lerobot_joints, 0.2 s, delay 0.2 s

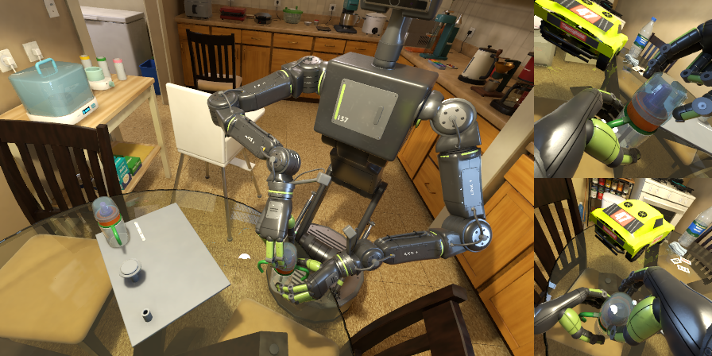R joints 76 26 -88 102 46 -60 81, 506 33 157, -6 31 -95, 98 18 0, 56, tips 15 11 124, 24 82 125, 5 81 125, -10 42 56, -22 41 51. L joints 18 35 -48 98 9 -17 103, 503 45 61, 23 -88 -42, -97 -25 0, 62, tips 16 -9 125, 21 -86 125, 4 -85 126, -12 -82 122, -28 -81 109. Torso joints 424. Base. Camera 855 182 693, -65 -42 -64, -60 80 8
{"right_j1.pos": 75.8, "right_j2.pos": 25.8, "right_j3.pos": -88.0, "right_j4.pos": 101.9, "right_j5.pos": 45.8, "right_j6.pos": -60.3, "right_j7.pos": 80.5, "right_grip.pos": 58, "right_thumb_x.pos": 14.5, "right_thumb_y.pos": 11.1, "right_thumb_z.pos": 124.4, "right_index_x.pos": 23.6, "right_index_y.pos": 82.1, "right_index_z.pos": 125.5, "right_middle_x.pos": 5.3, "right_middle_y.pos": 81.3, "right_middle_z.pos": 125.4, "right_ring_x.pos": -10.1, "right_ring_y.pos": 41.5, "right_ring_z.pos": 56.2, "right_little_x.pos": -21.8, "right_little_y.pos": 41.4, "right_little_z.pos": 50.8, "left_j1.pos": 18.2, "left_j2.pos": 34.9, "left_j3.pos": -48.4, "left_j4.pos": 98.5, "left_j5.pos": 9.3, "left_j6.pos": -16.9, "left_j7.pos": 103.1, "left_grip.pos": 64, "left_thumb_x.pos": 15.8, "left_thumb_y.pos": -8.5, "left_thumb_z.pos": 124.8, "left_index_x.pos": 21.4, "left_index_y.pos": -85.8, "left_index_z.pos": 125.4, "left_middle_x.pos": 4.2, "left_middle_y.pos": -84.7, "left_middle_z.pos": 125.6, "left_ring_x.pos": -12.4, "left_ring_y.pos": -81.5, "left_ring_z.pos": 122.0, "left_little_x.pos": -27.8, "left_little_y.pos": -81.3, "left_little_z.pos": 109.4, "t1.pos": 423.7, "forward.pos": 0.0, "left.pos": 0.0, "turn_left.pos": 0.0}

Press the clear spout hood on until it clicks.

{"right_j1.pos": 79.9, "right_j2.pos": 29.2, "right_j3.pos": -85.7, "right_j4.pos": 106.2, "right_j5.pos": 51.1, "right_j6.pos": -63.4, "right_j7.pos": 79.0, "right_grip.pos": 82, "right_thumb_x.pos": 14.5, "right_thumb_y.pos": -1.1, "right_thumb_z.pos": 124.3, "right_index_x.pos": 23.6, "right_index_y.pos": 94.0, "right_index_z.pos": 125.6, "right_middle_x.pos": 6.3, "right_middle_y.pos": 93.7, "right_middle_z.pos": 125.5, "right_ring_x.pos": -10.1, "right_ring_y.pos": 40.5, "right_ring_z.pos": 63.7, "right_little_x.pos": -21.4, "right_little_y.pos": 39.7, "right_little_z.pos": 56.6, "left_j1.pos": 17.6, "left_j2.pos": 42.5, "left_j3.pos": -47.5, "left_j4.pos": 103.5, "left_j5.pos": 13.1, "left_j6.pos": -15.8, "left_j7.pos": 104.0, "left_grip.pos": 86, "left_thumb_x.pos": 14.7, "left_thumb_y.pos": 2.8, "left_thumb_z.pos": 124.3, "left_index_x.pos": 21.4, "left_index_y.pos": -96.2, "left_index_z.pos": 125.0, "left_middle_x.pos": 4.2, "left_middle_y.pos": -95.4, "left_middle_z.pos": 125.5, "left_ring_x.pos": -12.4, "left_ring_y.pos": -96.5, "left_ring_z.pos": 121.9, "left_little_x.pos": -28.0, "left_little_y.pos": -96.4, "left_little_z.pos": 106.0, "t1.pos": 423.9, "forward.pos": 0.0, "left.pos": 0.0, "turn_left.pos": 0.0}
